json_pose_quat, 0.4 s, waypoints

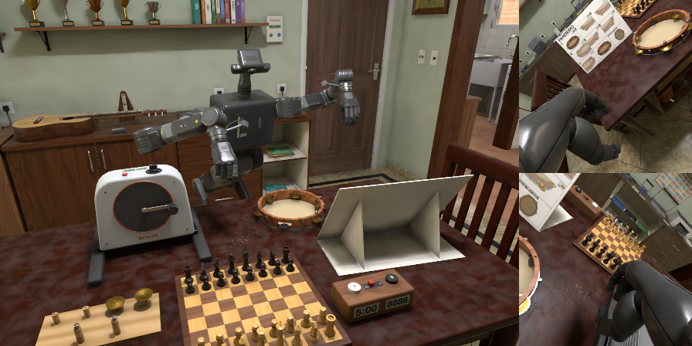R 546 -329 952, 0 1 -100, 98 -17 0, 14, tips 17 27 106, 18 67 108, 6 44 74, -10 40 66, -21 39 59. L 344 382 1010, 1 0 -100, -91 42 -1, 52, tips 15 -14 124, 21 -80 126, 4 -80 125, -13 -81 122, -28 -83 109. Base. Camera 1565 -815 1450, -79 47 -38, 51 86 -2
{"right": {"position": [0.546, -0.329, 0.952], "rotation": [0.003, -0.766, -0.643, -0.001], "gripper": 0.014, "thumb": [0.017, 0.027, 0.106], "index": [0.018, 0.067, 0.108], "middle": [0.006, 0.044, 0.074], "ring": [-0.010, 0.040, 0.066], "little": [-0.021, 0.039, 0.059]}, "left": {"position": [0.344, 0.382, 1.010], "rotation": [0.002, -0.537, 0.844, -0.002], "gripper": 0.052, "thumb": [0.015, -0.014, 0.124], "index": [0.021, -0.080, 0.126], "middle": [0.004, -0.080, 0.125], "ring": [-0.013, -0.081, 0.122], "little": [-0.028, -0.083, 0.109]}, "base": [0.000, 0.000, 0.000]}

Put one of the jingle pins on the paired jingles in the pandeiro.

{"right": {"position": [0.575, -0.439, 1.075], "rotation": [0.002, -0.719, -0.695, -0.001], "index": [0.017, 0.067, 0.107]}, "left": {"thumb": [0.015, -0.013, 0.124]}}
